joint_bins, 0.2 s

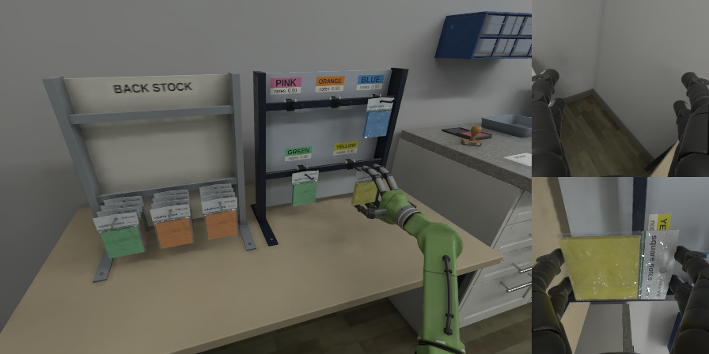R joints 27 14 51 55 73 -55 -33, 765 -369 134, 98 20 -1, 1 0 100, 112, tips 18 -65 147, 18 63 147, -18 63 147, -18 -64 147. L joints 58 22 73 95 123 144 -135, 325 586 371, 52 83 -20, 85 -48 21, 126, tips 18 74 147, 18 -74 147, -18 -74 147, -18 74 147. Torso joints 377. Base. Head -5 27. Camera 124 -7 513, 89 -8 -46, -9 -100 0

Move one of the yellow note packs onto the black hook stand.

125 138 122 120 126 133 125 196 128 128 128 128 128 128 128 128 128 128 128 128 128 128 128 128 128 128 128 255 128 128 128 128 128 128 128 128 128 128 128 128 128 128 128 128 128 128
